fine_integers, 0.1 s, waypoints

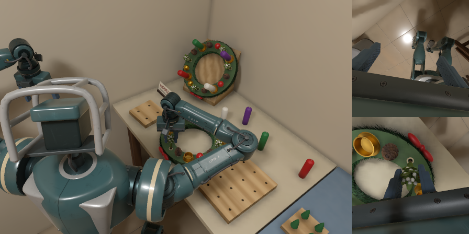R 377 -193 888, 0 -1 -100, -18 98 -1, 30. L 302 286 1084, 0 0 -100, 0 -100 0, 110. Base. Camera -351 -334 1716, 72 12 -68, 19 -98 2
37661,-19281,88769,-2860,31276,-154,3012,30196,28609,108350,31413,-11,-6,11000,0,0,0

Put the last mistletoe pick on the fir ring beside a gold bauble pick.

37598,-19217,87735,-2800,31380,43,2808,30213,28627,108441,31414,-11,-5,11000,-2,9,5
